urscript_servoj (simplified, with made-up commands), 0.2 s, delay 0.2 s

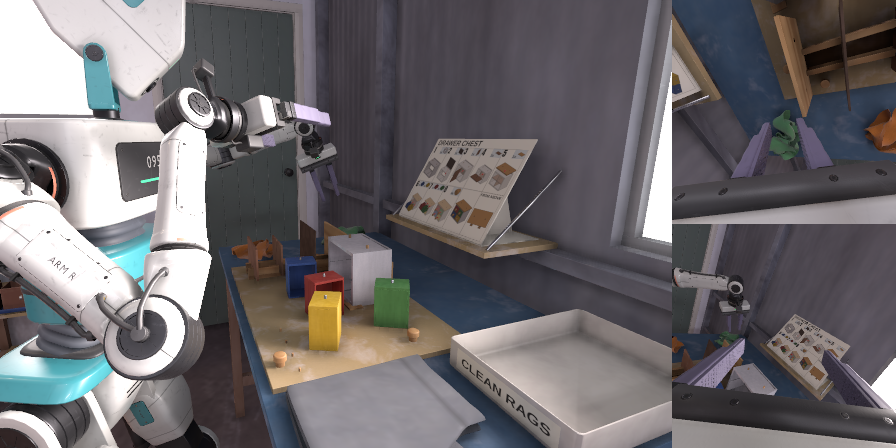R joints 55 16 -31 136 -129 69 7, 400 79 460, 45 89 -7, 86 -42 28, 128. L joints 69 89 -51 97 69 -94 110, 424 624 254, 26 36 -90, -91 -23 -35, 42. Torso joints 366. Base. Camera 528 -695 448, -6 97 -22, 100 6 0
right: servoj([0.9553, 0.2842, -0.5454, 2.3744, -2.2551, 1.1967, 0.1277])
right: rq_move(0)
left: servoj([1.2094, 1.5598, -0.8986, 1.6942, 1.2040, -1.6487, 1.9280])
left: rq_move(172)
set_torso([0.366])
set_base([0.000, 0.000, 0.0000])

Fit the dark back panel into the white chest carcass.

left: servoj([1.1587, 1.5611, -0.9074, 1.6757, 1.5540, -1.8150, 2.0845])
set_base([0.000, 0.000, -0.0003])
